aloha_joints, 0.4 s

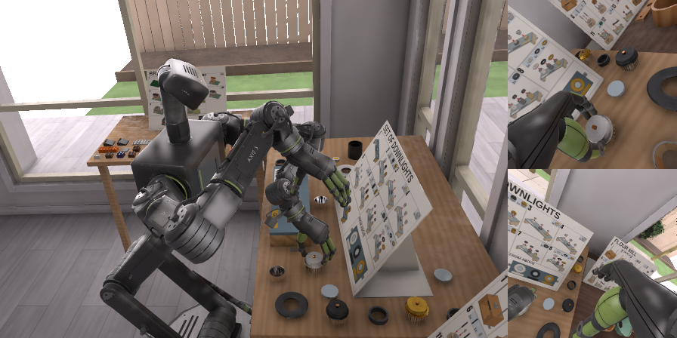R joints 119 44 -77 110 87 -99 65, 443 -159 1168, -1 0 -100, 100 0 -1, 96, tips 15 -12 123, 21 106 124, 4 106 125, -13 107 122, -28 104 102. L joints 84 13 -96 114 44 -87 91, 414 -55 871, 1 2 -100, -98 21 -1, 47, tips 15 -16 124, 24 -78 125, 6 -78 125, -10 -40 66, -21 -39 60. Torso joints 368. Base. Camera 567 -977 1752, -27 81 -52, 96 27 -8
[1.459, 0.222, -1.669, 1.989, 0.767, -1.526, 1.595, 0.49, 0.015, -0.016, 0.124, 0.024, -0.078, 0.125, 0.006, -0.078, 0.125, -0.010, -0.040, 0.066, -0.021, -0.039, 0.060, 2.070, 0.769, -1.344, 1.918, 1.513, -1.730, 1.133, 1.00, 0.015, -0.012, 0.123, 0.021, 0.106, 0.124, 0.004, 0.106, 0.125, -0.013, 0.107, 0.122, -0.028, 0.104, 0.102, 0.368, 0.000, 0.000, 0.000]

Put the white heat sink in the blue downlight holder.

[1.449, 0.223, -1.678, 1.987, 0.752, -1.519, 1.598, 0.32, 0.015, -0.027, 0.123, 0.023, -0.073, 0.125, 0.006, -0.073, 0.125, -0.010, -0.040, 0.063, -0.021, -0.039, 0.058, 2.070, 0.768, -1.344, 1.918, 1.513, -1.730, 1.133, 1.00, 0.015, -0.012, 0.123, 0.021, 0.106, 0.124, 0.004, 0.106, 0.125, -0.013, 0.107, 0.122, -0.028, 0.104, 0.102, 0.368, 0.000, 0.000, 0.000]
